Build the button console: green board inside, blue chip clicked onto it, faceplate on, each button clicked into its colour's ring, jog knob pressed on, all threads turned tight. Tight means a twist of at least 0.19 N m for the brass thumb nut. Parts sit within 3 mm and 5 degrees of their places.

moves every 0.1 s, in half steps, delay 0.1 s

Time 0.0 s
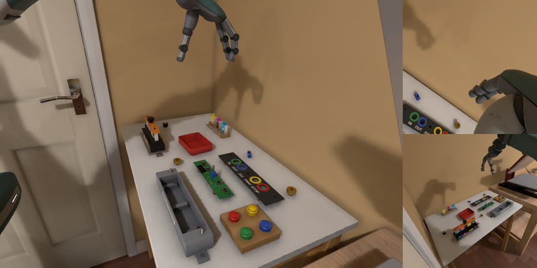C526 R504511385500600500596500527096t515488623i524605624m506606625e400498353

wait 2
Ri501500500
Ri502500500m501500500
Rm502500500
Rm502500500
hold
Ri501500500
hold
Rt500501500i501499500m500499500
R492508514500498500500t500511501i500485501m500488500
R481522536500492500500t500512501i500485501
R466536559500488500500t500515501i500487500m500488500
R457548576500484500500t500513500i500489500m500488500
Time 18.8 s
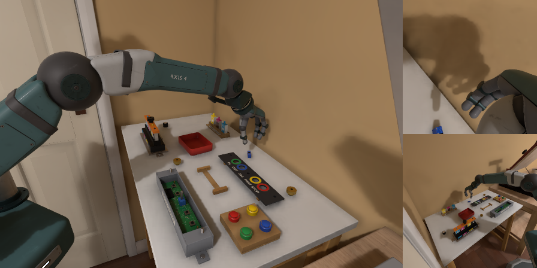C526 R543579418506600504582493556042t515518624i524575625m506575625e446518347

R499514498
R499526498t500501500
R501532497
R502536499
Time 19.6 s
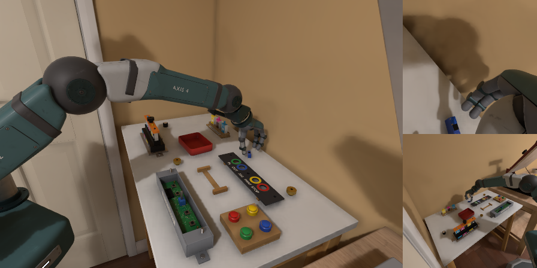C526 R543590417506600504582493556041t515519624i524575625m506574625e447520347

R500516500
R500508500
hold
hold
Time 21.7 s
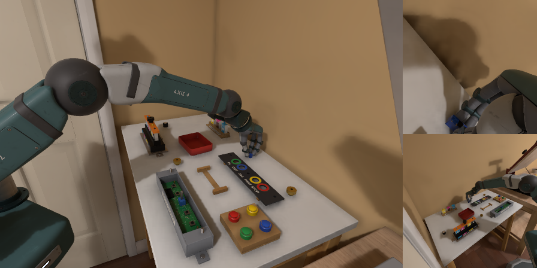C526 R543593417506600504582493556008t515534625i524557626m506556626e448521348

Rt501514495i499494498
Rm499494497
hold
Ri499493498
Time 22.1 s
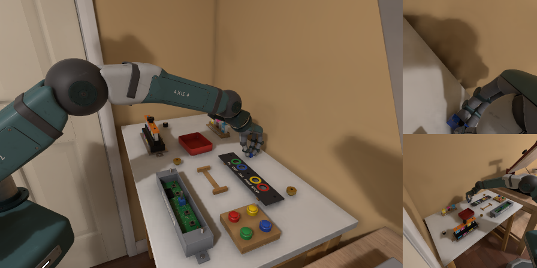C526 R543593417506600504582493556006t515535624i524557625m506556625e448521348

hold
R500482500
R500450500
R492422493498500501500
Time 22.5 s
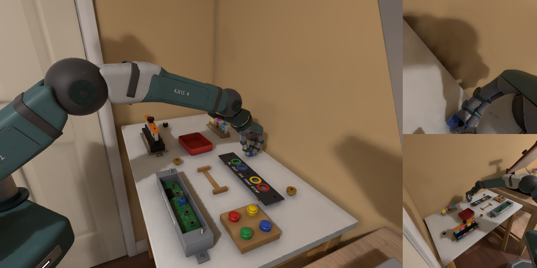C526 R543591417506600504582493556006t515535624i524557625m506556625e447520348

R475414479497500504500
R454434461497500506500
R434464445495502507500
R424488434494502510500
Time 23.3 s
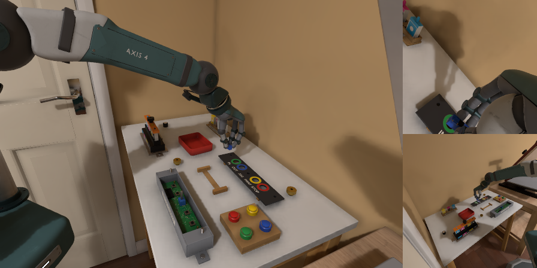C526 R520575398497600498584503555006t515535624i524557625m506556625e430499335

R420500432492502511500
R420500432492502511500
R420500432492502511500
R422500435494504510500
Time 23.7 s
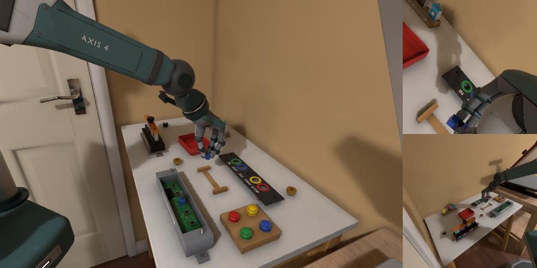C526 R504575384490599494584512553006t515535624i524557625m506556625e417490326

R425500436494504510500
R433500443494504510500
R445500453496502509500
R462502468497502506500
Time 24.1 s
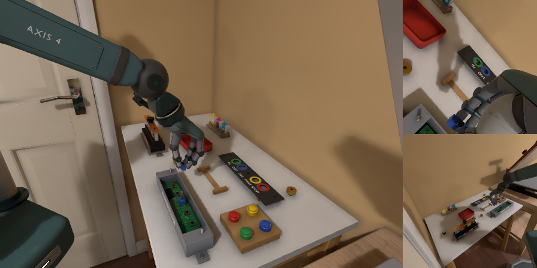C526 R489575372484598491584518550006t515535624i524557625m506556625e405486317

R482502483
hold
hold
hold
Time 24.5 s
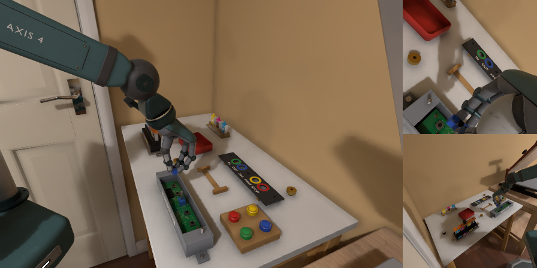C526 R485575368482598490584521550006t515535624i524557625m506556625e401485315

B496500495
B484500481
B470501464
R497498499 B462501456
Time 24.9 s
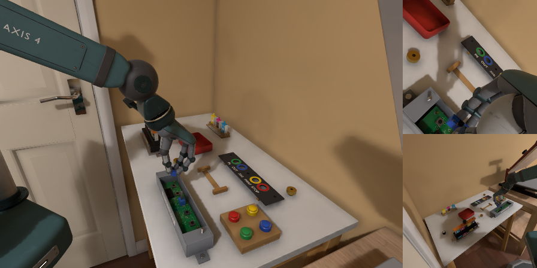C526 R484576366482598490586521547006t515535624i524557625m506556625e399485315

R499498498 B467501462
B481500478
hold
R503502501
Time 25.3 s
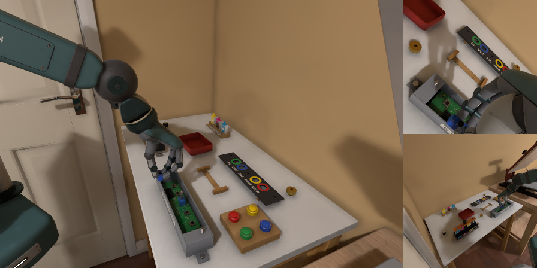C526 R477575361481598492590521539006t515535624i524557625m506556625e388485319

R501500502
hold
hold
hold
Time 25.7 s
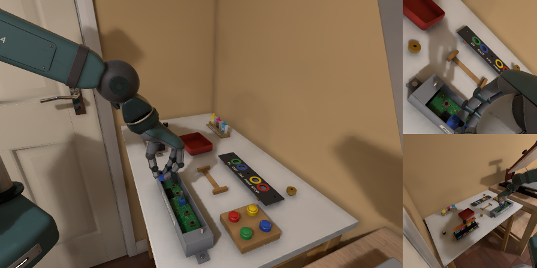C526 R478575362481598492590521539006t515535624i524557625m506556625e388485319

R513514502500502500500t501510497m500495499
R523528505501504502500t501507498i499495498m501497499
R526540506503504501500t501505498i499496498m501498499
R521540505502504499500t501504499i499497499m500498499
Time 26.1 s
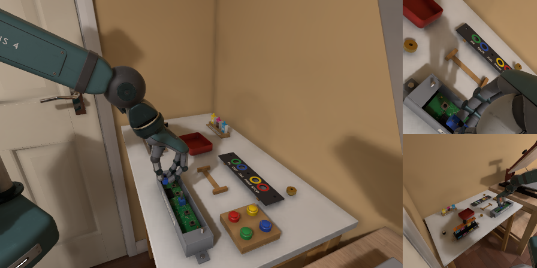C526 R481579363480598492590521538007t515535624i524556625m507557626e391485320

R510534501t501504499i499499499
R505526502t501503500i499499500m500499500
R500516500i500499500
Rt501503500
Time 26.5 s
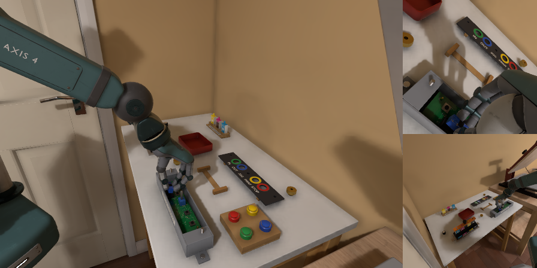C526 R483586363480598493591521536008t515534624i523557625m507557626e396487322

Rt500502499
hold
Ri500499499
Rt500501500i500499500m500499500
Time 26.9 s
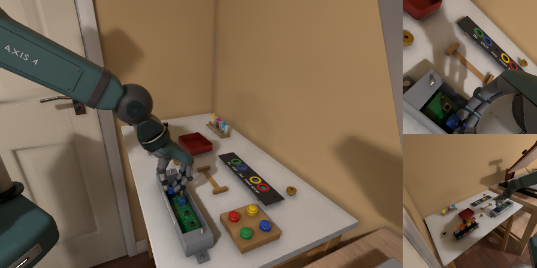C526 R483586363481598493591520536008t515534624i524558626m507557626e396487322

Rt500499500i500501500m500501500
Rt500497500i500503500m500503500
R500496500i500503500m500503500
R500478500
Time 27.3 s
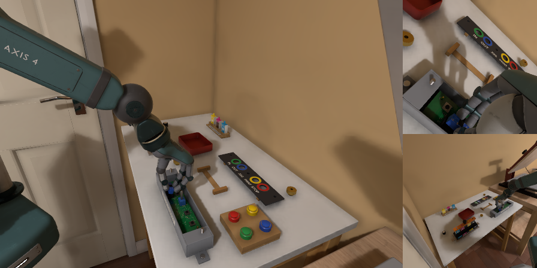C526 R483586363481598493591520536011t515534624i524559625m507559626e396487322

R500462500t500498501m500502500
R500468500t500500501
Rt500501500
hold
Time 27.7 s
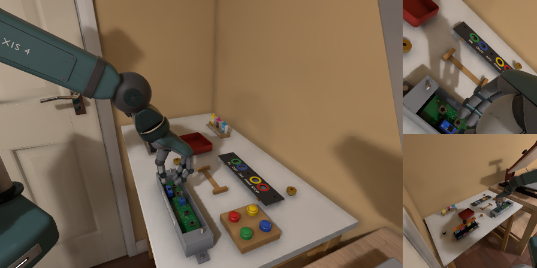C526 R483580363481598493591520537015t515531625i524561626m507561626e394486321

Rm499499500
R500500500501500497500m499499499
R502506504503498489500i499500500
R506512506507496480500
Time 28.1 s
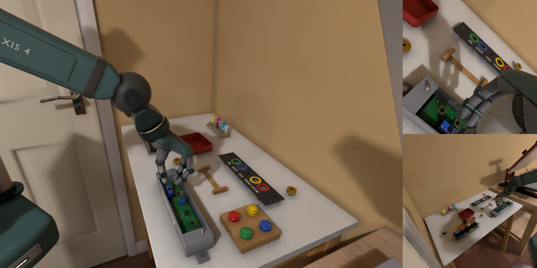C526 R483580363482598494591519537013t515533624i524561626m506561626e394486321

R508514507509496475500
R509514504509498475500
R506520503507498483500
R501524502
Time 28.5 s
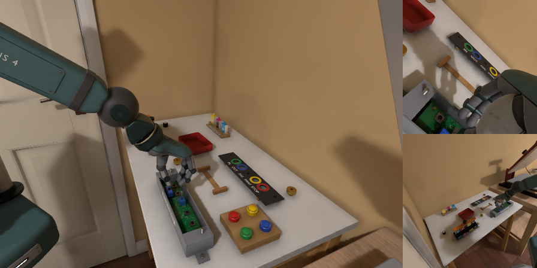C526 R485584365498600499592502539013t515533624i523561626m506561625e392485320

R500526500
R500524500
R499524498
hold
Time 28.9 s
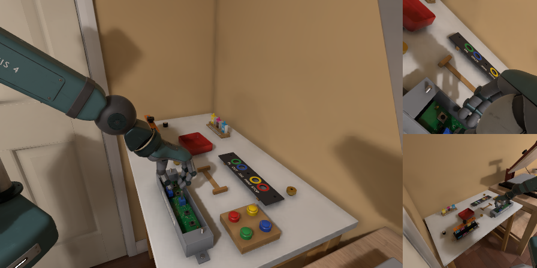C526 R485586365500600500592500540013t515533624i523561626m506561625e393486321

hold
R502496499t501485501i500513500m500513500
R504470500t501469500i500524500m500525500
R525444509t501462499i501526500m500530500
R546438518t500478499i500524499
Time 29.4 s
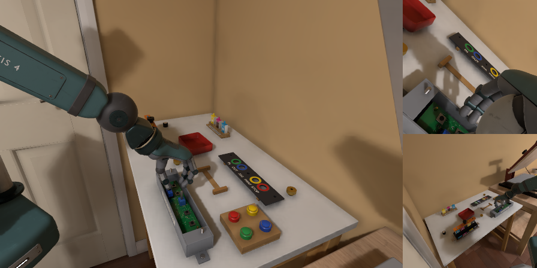C526 R486584365499600500592501540034t515521625i523570626m506571625e391486320

R573460531t499493500i500511499m500510500
R592486539
R598498542
R598500542t500502500
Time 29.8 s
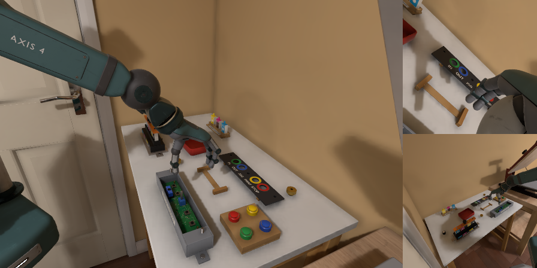C526 R499575371499600500592501540077t515500624i524592625m506592625e400488324

R597500541
R597502541
R589502538
R578500535
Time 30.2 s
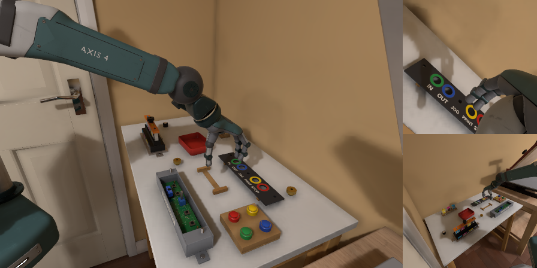C526 R519575380499600499592501540075t515502624i524592625m506592625e417497331

R565498528
R551500522
R529500512
hold
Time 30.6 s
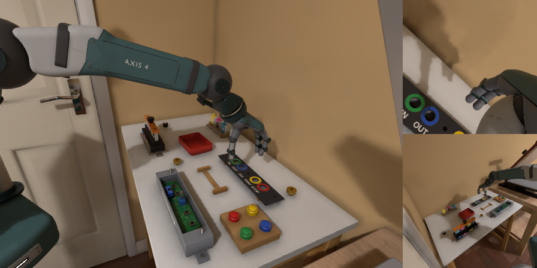C526 R533575386499600500592501540075t515502624i524592625m506592625e429506336

hold
hold
R500514500
R500528500
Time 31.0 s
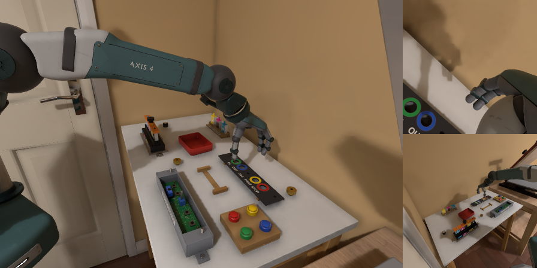C526 R535575386500600500592500540075t515502624i524592625m506592625e430508337

R502546499
R502556499
R499558498
R499546498
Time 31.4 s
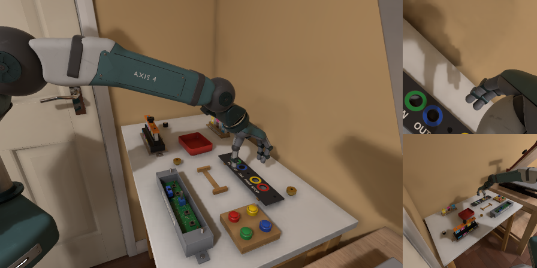C526 R535584386500600500592500540075t515502624i524592625m506592625e431509337

R500534500
R500524500
R498514501
hold
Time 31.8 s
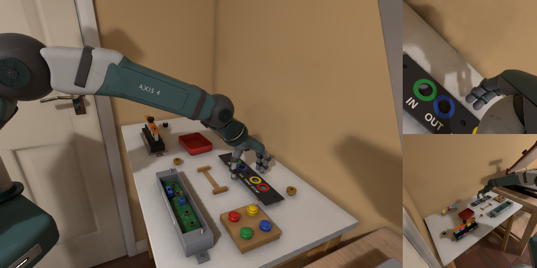C526 R535592386500600500592500540075t515502624i524592625m506592625e433511338

R500500500
hold
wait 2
Rt500505500i500494500m500495500
hold
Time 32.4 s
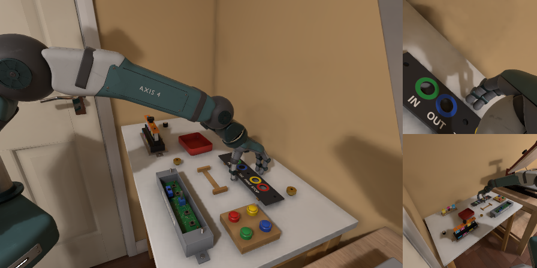C526 R535592386500600500592500540075t515502624i524592625m506592625e433511338

Rt500505500i500494500m500495500
Rt500505500i500494500m500495500
Rt500504500i500494500m500495500
Rt500504500i500494500m500495500
